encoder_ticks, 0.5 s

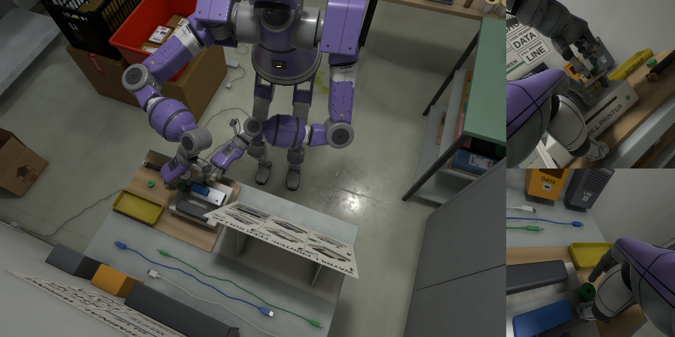R joints 94 46 -78 107 40 -105 111, 526 -240 108, 0 0 -100, 56 -83 0, 22, tips 15 21 124, 15 73 125, 6 43 74, -10 40 66. L joints 60 14 -79 108 -22 -61 65, 446 -152 52, 45 -26 -85, -73 44 -52, 60, tips 15 -9 124, 24 -85 126, 6 -85 125, -10 -40 66. Torso joints 431. Base. Camera 887 151 1086, -43 -15 -89, -22 97 -6
3112,2572,1158,3270,2500,851,3309,22,15,21,124,15,73,125,6,43,74,-10,40,66,2732,2212,1144,3281,1797,1357,2791,60,15,-9,124,24,-85,126,6,-85,125,-10,-40,66,431,0,0,2048

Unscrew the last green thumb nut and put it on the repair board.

3112,2572,1157,3271,2498,855,3305,14,15,27,124,15,69,125,6,44,74,-10,40,66,2733,2212,1143,3273,1811,1357,2788,46,15,-9,124,24,-85,126,5,-76,124,-10,-41,66,431,0,0,2048
